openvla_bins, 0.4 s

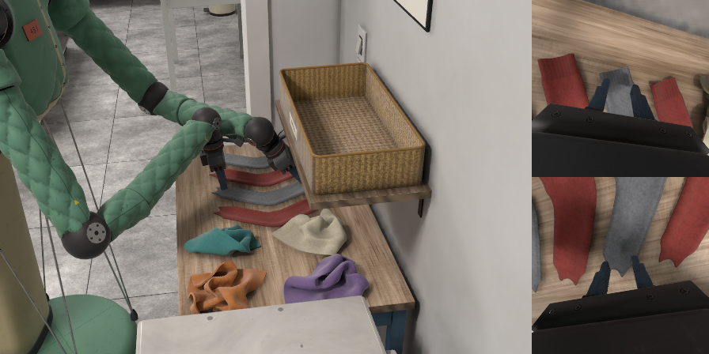R -131 14 2007, 20 83 52, 13 51 -85, 38. L 109 -2 2025, 62 63 47, 13 51 -85, 38. Base. Camera 1871, -3 -85 -52

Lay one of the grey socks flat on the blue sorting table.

129 141 138 128 128 128 88 132 139 136 128 128 126 88 128 128 128
